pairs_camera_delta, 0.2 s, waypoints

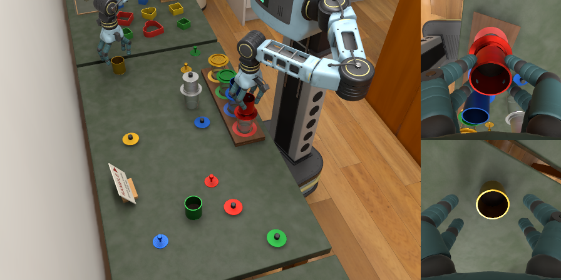R -374 -337 1711, 0 67 75, 74 -50 45, 80, tips 19 -48 131, 19 48 131, -19 48 131, -19 -48 131. L 121 -131 1426, 0 66 75, -84 40 -36, 33, tips 19 24 130, 19 -25 131, -19 -25 131, -19 25 131. Base. Camera 1128, 0 -67 -74

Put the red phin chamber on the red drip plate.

R: position x=+0 y=+0 z=+0 grip=+1 thumb thumb_x=+0 thumb_y=+0 thumb_z=+0 index index_x=+0 index_y=+0 index_z=+0 middle middle_x=+0 middle_y=+0 middle_z=+0 ring ring_x=+0 ring_y=+0 ring_z=+0 | L: position x=+0 y=+7 z=+7 grip=-15 thumb thumb_x=+0 thumb_y=-12 thumb_z=-4 index index_x=+1 index_y=+19 index_z=-6 middle middle_x=+1 middle_y=+20 middle_z=-7 ring ring_x=+1 ring_y=-19 ring_z=-6 | base forward=+0 left=+0 turn_left=+0.0
